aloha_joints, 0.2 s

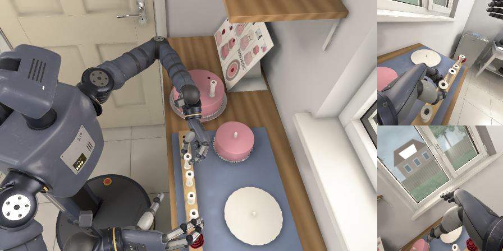R joints 44 39 -10 137 -132 68 -82, 492 -119 337, 37 91 -21, 92 -32 21, 96, tips 15 -12 123, 21 106 124, 4 106 125, -13 107 122, -28 104 102. L joints 63 72 -62 126 97 -40 45, 441 128 120, -21 -70 -68, -96 29 0, 15, tips 15 -30 124, 24 -61 126, 6 -58 126, -10 -40 64, -21 -39 58. Torso joints 618. Base. Camera 571 -316 980, -16 55 -82, 95 31 2
[1.092, 1.264, -1.089, 2.200, 1.698, -0.690, 0.791, 0.15, 0.015, -0.030, 0.124, 0.024, -0.061, 0.126, 0.006, -0.058, 0.126, -0.010, -0.040, 0.064, -0.021, -0.039, 0.058, 0.768, 0.682, -0.176, 2.390, -2.306, 1.180, -1.424, 1.00, 0.015, -0.012, 0.123, 0.021, 0.106, 0.124, 0.004, 0.106, 0.125, -0.013, 0.107, 0.122, -0.028, 0.104, 0.102, 0.618, 0.000, 0.000, 0.000]

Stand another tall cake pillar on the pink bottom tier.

[1.118, 1.263, -1.070, 2.202, 1.716, -0.721, 0.808, 0.00, 0.016, -0.042, 0.121, 0.023, -0.053, 0.123, 0.006, -0.050, 0.122, -0.010, -0.040, 0.061, -0.020, -0.039, 0.055, 0.768, 0.682, -0.175, 2.391, -2.306, 1.180, -1.424, 1.00, 0.015, -0.012, 0.123, 0.021, 0.106, 0.124, 0.004, 0.106, 0.125, -0.013, 0.107, 0.122, -0.028, 0.104, 0.102, 0.618, 0.000, 0.000, 0.000]
